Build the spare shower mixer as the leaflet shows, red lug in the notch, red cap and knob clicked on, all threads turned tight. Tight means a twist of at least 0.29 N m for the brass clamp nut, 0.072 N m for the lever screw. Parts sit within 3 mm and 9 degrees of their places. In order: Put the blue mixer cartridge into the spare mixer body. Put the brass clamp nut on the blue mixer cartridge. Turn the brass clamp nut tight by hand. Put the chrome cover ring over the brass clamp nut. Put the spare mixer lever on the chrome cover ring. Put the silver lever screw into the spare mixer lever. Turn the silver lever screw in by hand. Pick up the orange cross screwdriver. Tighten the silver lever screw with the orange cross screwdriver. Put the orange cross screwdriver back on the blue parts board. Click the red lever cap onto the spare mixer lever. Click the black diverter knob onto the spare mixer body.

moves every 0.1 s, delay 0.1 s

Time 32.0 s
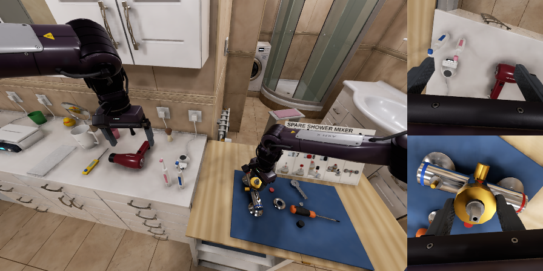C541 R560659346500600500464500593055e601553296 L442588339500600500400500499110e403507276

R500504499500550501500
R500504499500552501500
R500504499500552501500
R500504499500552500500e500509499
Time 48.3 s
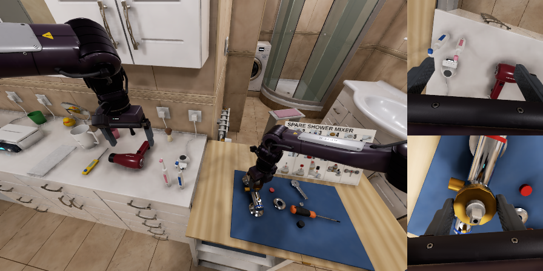C541 R560660346500600500596500530056e603559294 L442587339500600500400500499110e402507275

R500499499500553500500
R500499499500553500500
R500499499500552500500
R500499499500552500500
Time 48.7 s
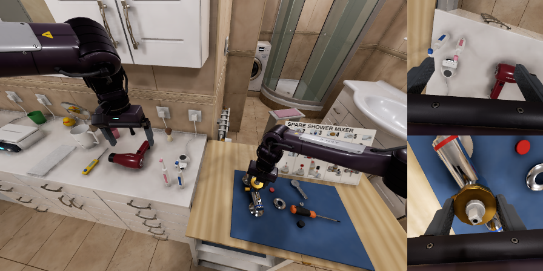C541 R560660346500600500587500451056e604562293 L442587339500600500400500499110e402507275

R500498499499553500500
R500498499499553500500e497506502
R500498499500553500500
R500498499500553500500
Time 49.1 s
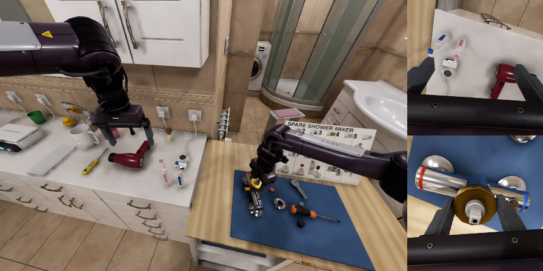C541 R560659346499600500525500403056e605565292 L442587339500600500400500499110e402507275

R500498499500553500500e496499504
R500498499499553500500
R500498499499552500500e496501503
R500498499499552500500e496497504
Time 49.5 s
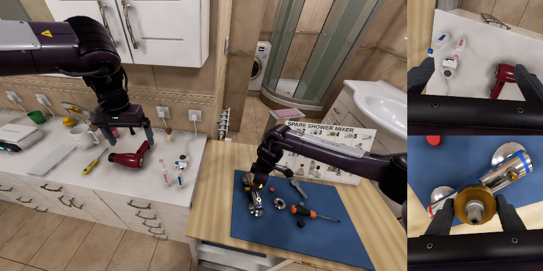C541 R560659346500600500447500415056e605567292 L442587339500600500400500499110e403507275

R500498499500553500500
R500498499500553501500e498502502
R500498499500553501500e498499502
R499498499500553500500
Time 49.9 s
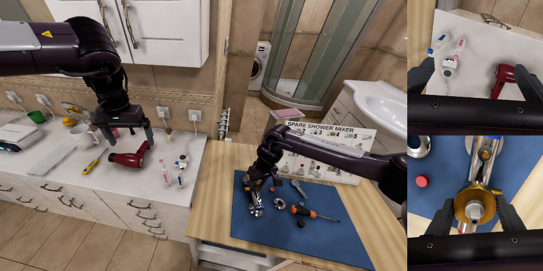C541 R560659346500600500402500480056e605567291 L442587339500600500400500499110e402507275

R499498499500547500500
R500498499500528501500
hold
hold
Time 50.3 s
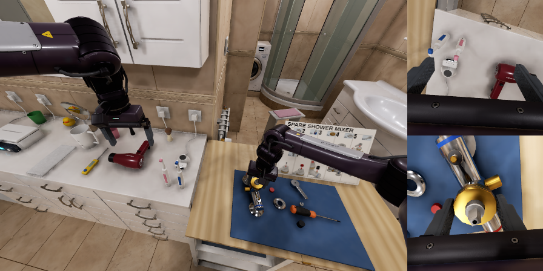C541 R560660346500600500406500534056e604569291 L442587339500600500400500499110e402507275

R500498499500500500512
hold
hold
hold
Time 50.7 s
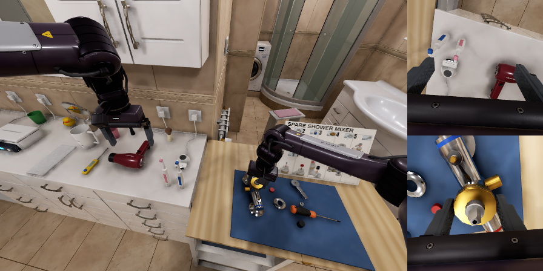C541 R560660346500600500406500534057e604569291 L442587339500600500400500499110e402507275

hold
hold
hold
R499500499500485500500
R499499499500461500500e497493504
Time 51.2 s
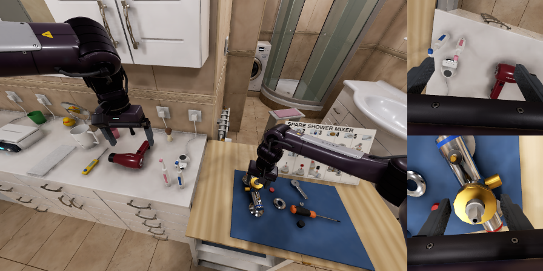C541 R560659346500600500403500526068e604568291 L442587339500600500400500499110e402507275

R500499499500447500500
R500499499501444500500
R500499498500443500500e496491505
R500499499500443500500
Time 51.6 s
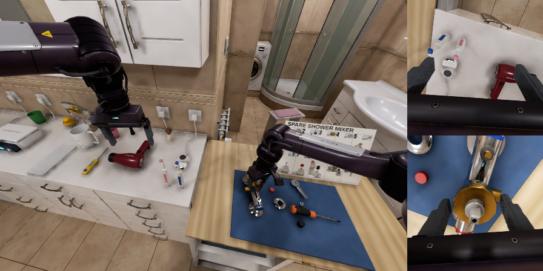C541 R560659346500600500411500455068e604565292 L442587339500600500400500499110e403507275

R500499500501443500500
R500500499500443500500e495491505
R500499498500443500500
R500499499501444500500
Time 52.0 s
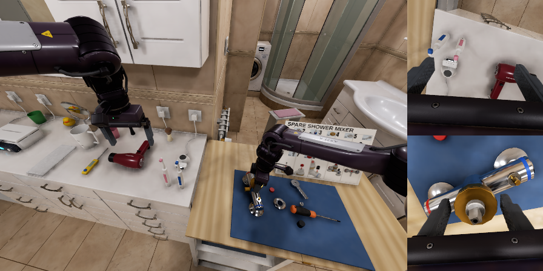C541 R560659346500600500478500403068e603561293 L442587339500600500400500499110e402507275

R500499499501444500500
R499499499500443500500e493489507
R499499498500443500500
R500499499500443500500
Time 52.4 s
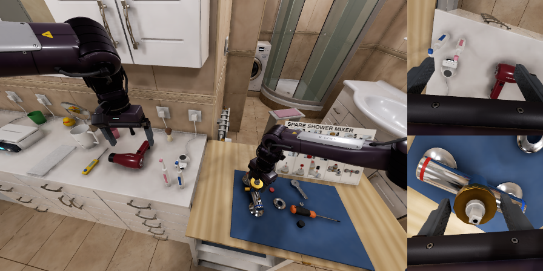C541 R560660346500600500560500420068e602557294 L442587339500600500400500499110e402507275

R501500499500443500500
R500499499501443500500e492489505
R500499498501443500500
R500498498500444500500
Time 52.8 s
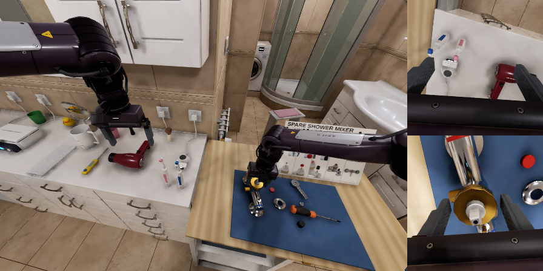C541 R560659346500600500600500506068e600550296 L442587339500600500400500499110e403507275

R500499499500444500500e496496503
R499500499500443500500e498502502
R500500499500443500500
R500499499500443500500e499501501
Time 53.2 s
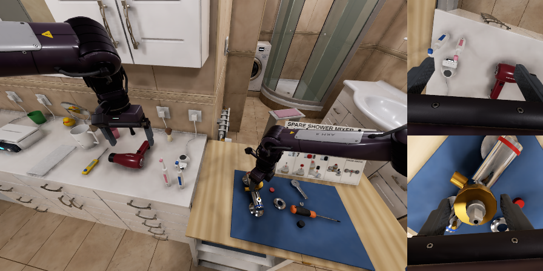C541 R560660346500600500568500573068e600550296 L442587339500600500400500499110e403507275

R500499499500443500500
R501500498500444500500e499502501
R500499499501459500500
R500499498500481500500
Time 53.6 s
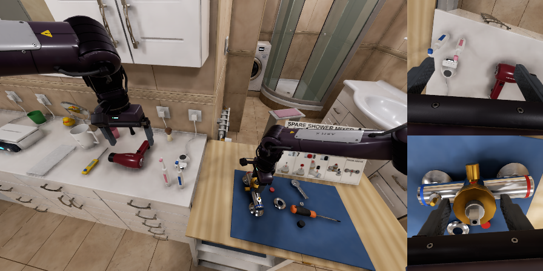C541 R560659346500600500491500600068e599549296 L442587339500600500400500499110e403507275

R499499499
hold
R500499499500501500460
R500499499500501500460
